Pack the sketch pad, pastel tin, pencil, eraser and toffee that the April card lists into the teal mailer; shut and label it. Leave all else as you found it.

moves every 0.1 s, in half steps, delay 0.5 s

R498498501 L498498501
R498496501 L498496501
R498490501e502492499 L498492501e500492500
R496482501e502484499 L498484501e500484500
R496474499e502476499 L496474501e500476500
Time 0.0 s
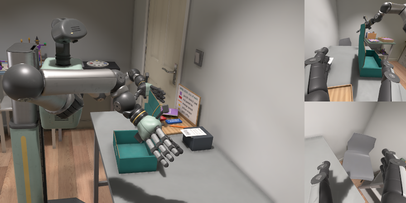C519 R524609440573551454468466411126t500425645i523574647m500574647r477574647e416555427 L505617594522507403402504478126t500576645i523426647m500426647r477426647e426649680

R498468501e504468499 L496468501e500468500
R498460501e504462499 L498460501e500462500
R498454501e502458499 L498456501e502458499
R498446501e501456502 L498448501e504456501
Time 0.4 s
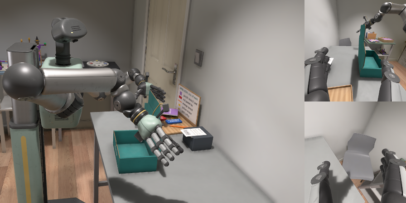C519 R524607440573551454468466411126t500425645i523574647m500574647r477574647e416553427 L506615594522507403402503478126t500576645i523426647m500426647r477426647e426647680

R496448501e501456502 L498450501e504456501
R496458501e502460499 L496458501e502460499
R498458501e502460499 L496458501e502460499
R498460501e504460499 L498460501e500462500
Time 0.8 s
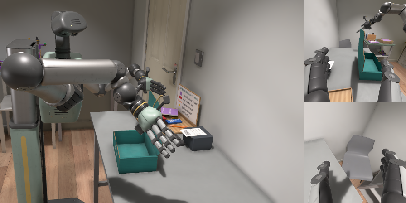C519 R524599440573551454468466411126t500425645i523574647m500574647r477574647e416545427 L506607594522507403402503478126t500576645i523426647m500426647r477426647e426639680

R498458501e502460499 L498458501e502460499
R496460501e504462499 L498462501e500462500
R496458501e502460499 L498458501e500460500
R498460501e504460499 L496460501e500460500
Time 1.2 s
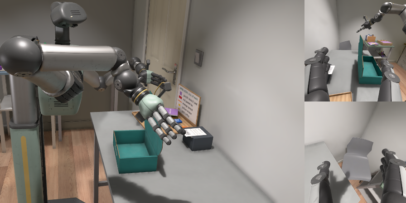C519 R524589440573551454468466411126t500425645i523574647m500574647r477574647e416536427 L505597594522507403402503478126t500576645i523426647m500426647r477426647e427630680

R498458501e502458499 L496458501e502460499
R498458501e502460499 L498458501e502460499
R496458501e502462499 L498460501e502460499
R496460499e504462499 L498460501e500460500
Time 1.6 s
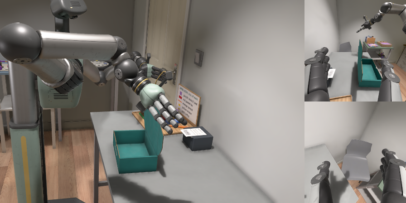C519 R524581440573551454468466411126t500425645i523574647m500574647r477574647e416529427 L506589594522507403402503478126t500576645i523426647m500426647r477426647e427624680

R498458501e502460499 L496458501e500460500
R498458501e503458501 L496458501e500460500
R496460501e504460501 L498460501e500460500
R496460501e504462499 L498462501e500462500
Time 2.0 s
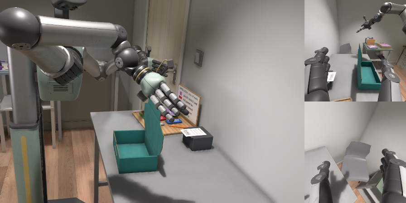C519 R524571440573551454468466411126t500425645i523574647m500574647r477574647e416518427 L506579594522507403402504478126t500576645i523426647m500426647r477426647e427612680

R498458501e502460499 L498458501e502460499
R498458501e504460499 L496460501e500460500
R496458499e504460499 L496460501e500460500
R496458501e504460499 L496458501e500460500
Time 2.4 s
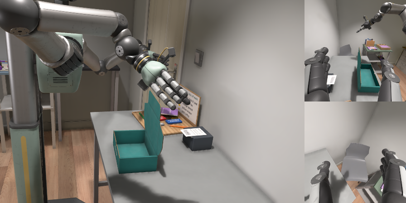C519 R524562440573551454468466411126t500425645i523574647m500574647r477574647e416509427 L506570594522507403402503478126t500576645i523426647m500426647r477426647e427604680

R496460501e504460501 L497458499e502460499
R498458501e503460501 L498458501e502460499
R498458501e502460499 L498460501e502460499
R498460501e504460499 L496460501e500460500
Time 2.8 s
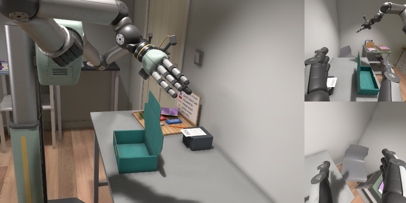C519 R524553439573551454468466411126t500425645i523574647m500574647r477574647e416500427 L506562594522507403402503478126t500576645i523426647m500426647r477426647e426595680

R496460501e504460499 L496460501e500460500
R496458501e502460499 L496458501e502460499
R496460501e504462499 L496460501e502462499
R497462499e504462499 L498462501e499462498
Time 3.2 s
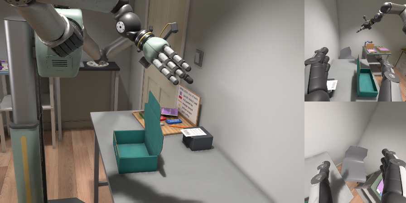C519 R524546440573551454468466411126t500425645i523574647m500574647r477574647e416494427 L506554594522507403402503478126t500576645i523426647m500426647r477426647e427588680

R497468499e506462498 L498470501e497462499
R496476501e506470498 L498478501e496470499
R496486501e506484498 L496486501e498484501
L496492501
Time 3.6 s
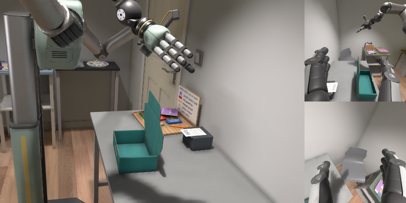C519 R524537440573551454468466411126t500425645i523574647m500574647r477574647e416485427 L505545594522507403402503478126t500576645i523426647m500426647r477426647e426580680

R498494501
hold
hold
hold
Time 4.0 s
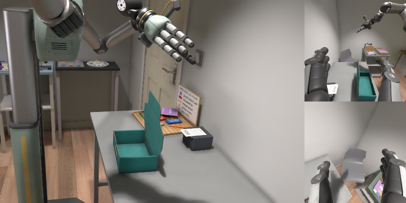C519 R524531440573551454468466411126t500425645i523574647m500574647r477574647e416477427 L506539594522507403402504478126t500576645i523426647m500426647r477426647e426571680

B498498497
B490492486
B479483470
B468474456
B460468446
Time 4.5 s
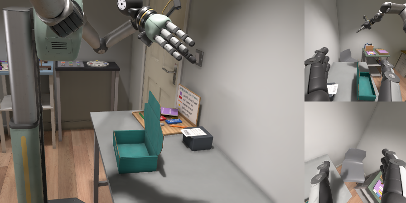C519 R524531440573551454468466411126t500425645i523574647m500574647r477574647e416477427 L506539594522507403402503478126t500576645i523426647m500426647r477426647e426571680

B455464440
B456465441
B460469445
B468475455
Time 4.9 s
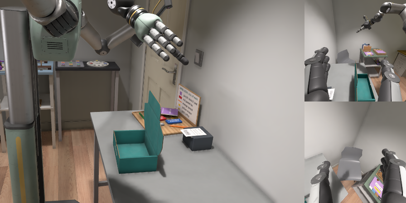C519 R508530423569551448461466415126t500425645i523574647m500574647r477574647e398477417 L503540578514506401401503486126t500576645i523426647m500426647r477426647e429571669

B478483469
B490492485
hold
hold
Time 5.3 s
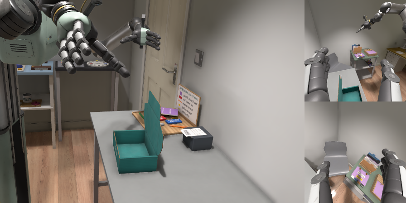C519 R464531382559551437446467423126t500425645i523574647m500574647r477574647e357477400 L486539535496507400400504504126t500576645i523426647m500426647r477426647e432571642

hold
hold
hold
hold
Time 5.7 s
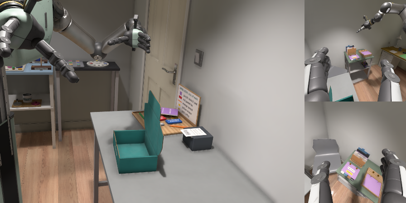C519 R449530373555550434442467426126t500425645i523574647m500574647r477574647e344476396 L480539526490507401401504510126t500576645i523426647m500426647r477426647e433571633

hold
hold
hold
hold
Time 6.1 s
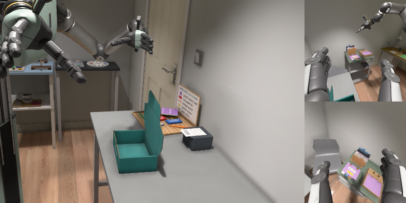C519 R450531374555551434442466426126t500425645i523574647m500574647r477574647e344477396 L482539526490507401401503510126t500576645i523426647m500426647r477426647e433571633

E511499
E536498
E569497
E601496
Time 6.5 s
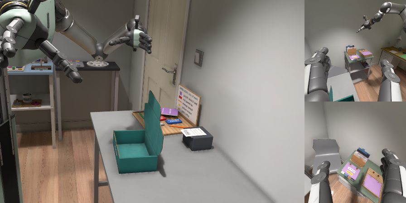C519 R450531374555551434442466426126t500425645i523574647m500574647r477574647e344477396 L481539526490507401401503510126t500576645i523426647m500426647r477426647e433571633

E624494
E635494
E631494
E612495
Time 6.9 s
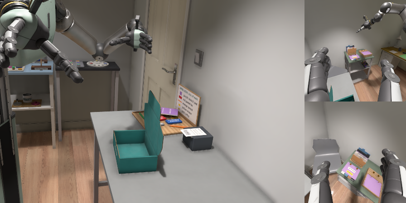C519 R450531374555551434442466426126t500425645i523574647m500574647r477574647e344477396 L481539526490507401401504510126t500576645i523426647m500426647r477426647e433571633

E581496
hold
hold
hold
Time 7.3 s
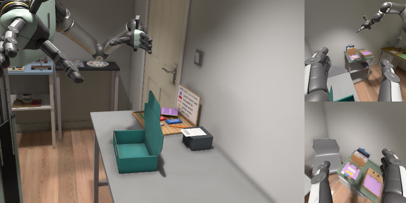C519 R450531374555551434442466426126t500425645i523574647m500574647r477574647e344477396 L481539526490507401401503510126t500576645i523426647m500426647r477426647e433571633

hold
hold
hold
hold
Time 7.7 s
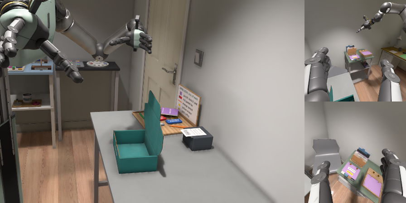C519 R450531374555551434442466426126t500425645i523574647m500574647r477574647e344477396 L481539526490507401401503510126t500576645i523426647m500426647r477426647e433571633

Li500499500r500499500
Li500493497r500493497
Li500486493r500486493
Li500482490r500482490
Li500479486r500479486
hold
Li500490492r500490492
Li500494496r500494496
